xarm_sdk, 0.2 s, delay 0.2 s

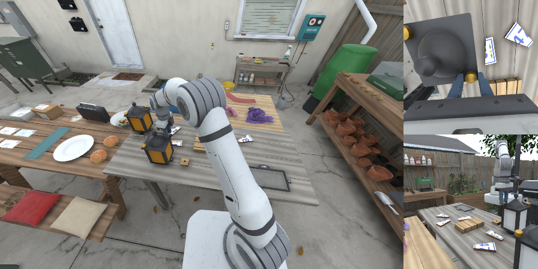R 538 389 200, 0 0 -100, 99 -14 1, 31. Base. Camera 4 156 760, 69 5 -72, 7 -100 0
arm.set_servo_cartesian([537.7, 389.2, 199.9, 179.7, 0.1, 82.1])
arm.set_gripper_position(238)
base.move(0.0, 0.0, 0.0)

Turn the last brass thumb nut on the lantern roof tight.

arm.set_servo_cartesian([538.1, 389.3, 199.4, 179.7, 0.1, 134.4])
base.move(0.1, 0.0, 0.0)
